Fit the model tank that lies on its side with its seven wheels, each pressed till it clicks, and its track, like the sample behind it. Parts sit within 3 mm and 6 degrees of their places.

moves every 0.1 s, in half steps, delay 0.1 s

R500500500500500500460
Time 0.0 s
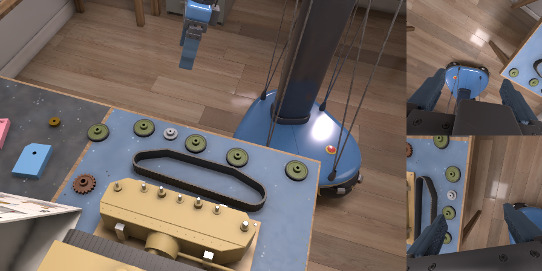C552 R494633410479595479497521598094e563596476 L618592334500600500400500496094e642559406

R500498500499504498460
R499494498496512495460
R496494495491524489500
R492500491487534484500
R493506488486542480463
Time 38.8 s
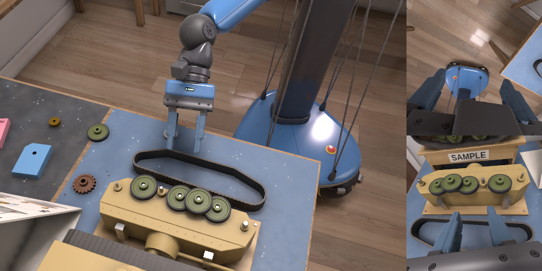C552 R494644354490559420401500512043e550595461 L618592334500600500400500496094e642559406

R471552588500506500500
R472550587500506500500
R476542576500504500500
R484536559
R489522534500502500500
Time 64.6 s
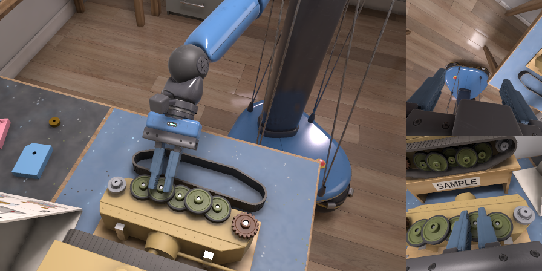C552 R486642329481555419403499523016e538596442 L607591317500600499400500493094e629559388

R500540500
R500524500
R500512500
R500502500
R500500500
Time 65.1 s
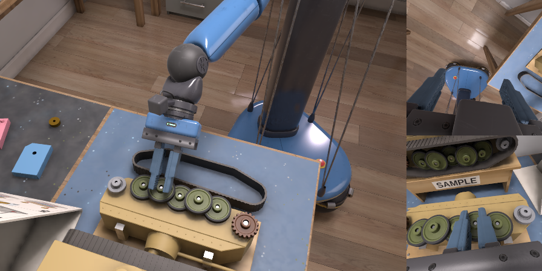C552 R486642329481557420403499522016e538596443 L606592316500600500400500493094e629559388

hold
hold
hold
R501500502502500499511
hold
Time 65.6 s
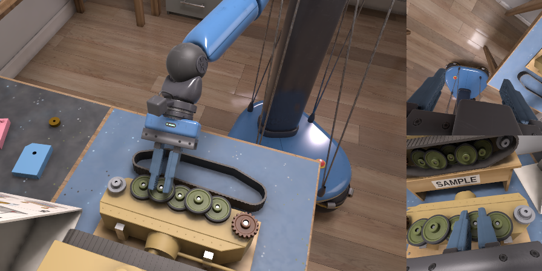C552 R486642329482559421402500522016e538596443 L606592316500600500400500493094e629559388

R501502502
hold
hold
R498502501
hold
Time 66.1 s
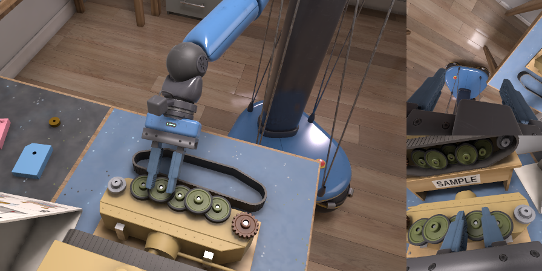C552 R486642329482559421402500522027e538596443 L606592316500600500400500493094e629559388

hold
hold
hold
R503494500504494502500
R504484502508486504500
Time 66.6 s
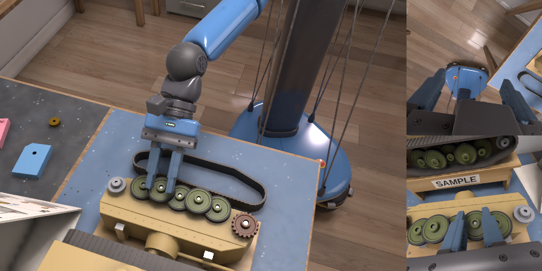C552 R485642329482559421403500522027e538596443 L606592316500600500400500493094e629559388

R508470504515476509500
R519466508523466513540
R532476518527458515540
R540492529528456516540
R539504538529456518540
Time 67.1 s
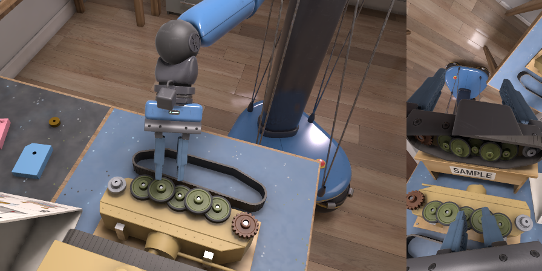C552 R491636333497572431401488491027e536595440 L606592315500600500400500493094e629559388

R533514543529456518540
R528522546529456515540
R525526546529456515534
R523528546529456515500
R522532541529456515500
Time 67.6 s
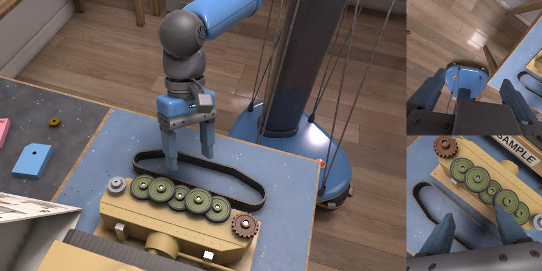C552 R500641345508589455418481447067e536595440 L606592315500600500400500493094e629559388

R522538528528456516500
R521544517528456516500
R516548511529456515500
R509546505528458516500
R502540503524464514500
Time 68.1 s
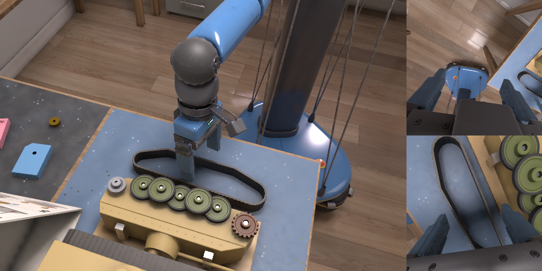C552 R505653351507599485451490414088e535594433 L606592316500600500400500493094e629559388

R500532503519472511500
R501522504513480507500
R500514503508488504500
R500506503504494502500
hold
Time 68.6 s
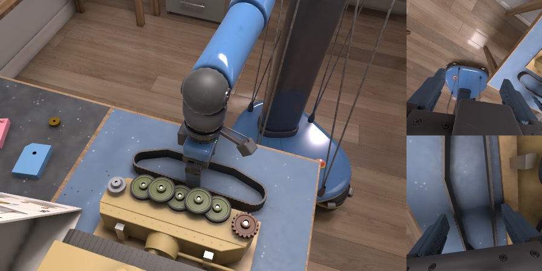C552 R505660352500600500470500404088e533592426 L606592315500600500400500493094e629559388

hold
R500500500
R500502500
R500512500
R500522500
R500528500
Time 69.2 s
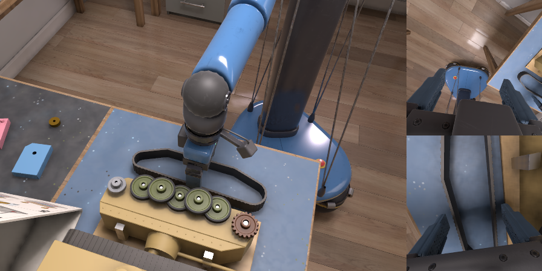C552 R505662352500600500471500404088e533592426 L606592315500600500400500493094e629559388

R500528500498502501500
R498522501
R500514503500500500477
R500506500
R500502500
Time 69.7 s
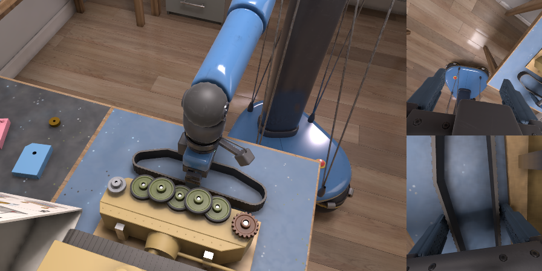C552 R505668352500600500470500405088e533592425 L606592315500600500400500493094e629559388

hold
hold
hold
hold
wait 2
R501484502500500500504
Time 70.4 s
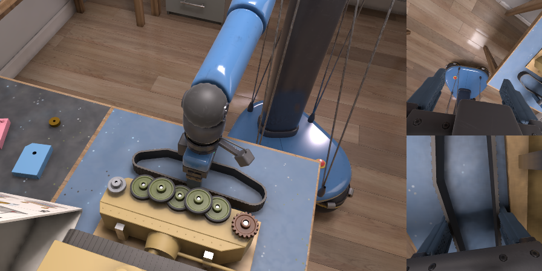C552 R505668352500600500470500405072e533592425 L606592315500600500400500493094e629559388

R500464500
R500438497
R500416497
R502404493
R501404484
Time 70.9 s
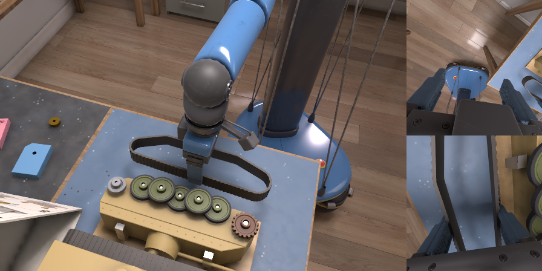C552 R505653351500600500470499405072e534592426 L606592315500600500400500493094e629559388

R495420464
R489444443500498500500
R477468424
R468486416
R469504428
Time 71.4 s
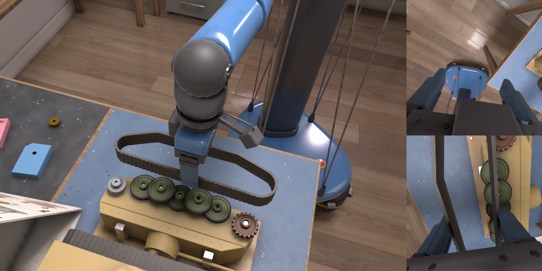C552 R501637337500600500471500404072e530587414 L606592316500600500400500493094e629559388

R480514447
R491512472
R498506491
hold
hold
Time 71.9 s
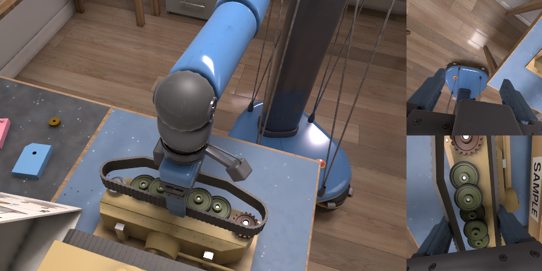C552 R497639327500600500471500404072e525580402 L606592315500600500400500493094e629559388

hold
hold
hold
R500504500
R498508501
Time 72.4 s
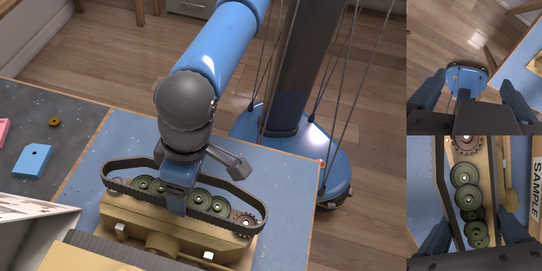C552 R497640327500600500471500404072e525580402 L606592315500600500400500493094e629559388

R498508501
R500510500
R500510500
R500510500
R500510500
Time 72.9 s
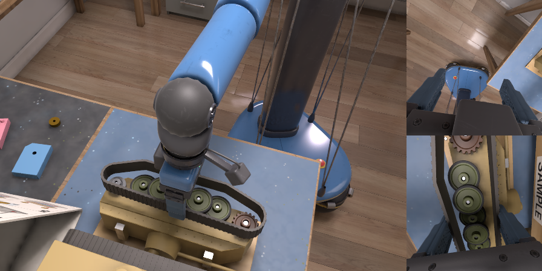C552 R497642327500600500471500404072e525580402 L606592315500600500400500493094e629559388

R500510500
R501508502
R500508500
R500510500
R500510500
